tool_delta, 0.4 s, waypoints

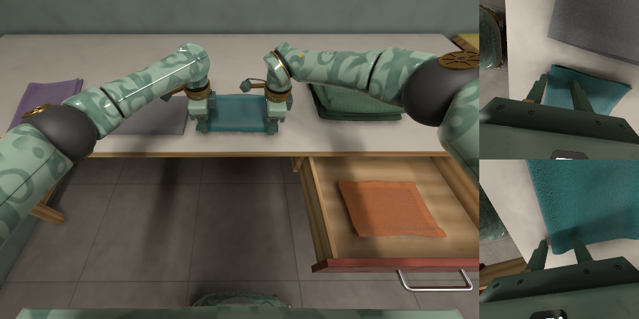R 97 462 456, 0 100 7, 1 -7 100, 46. L -111 460 463, 0 100 8, -2 -8 100, 46. Base. Head 0 55. Camera 1286, 0 82 57, 100 0 0

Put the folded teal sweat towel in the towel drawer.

R500500512500500500500 L499499512500500500500 B500500500
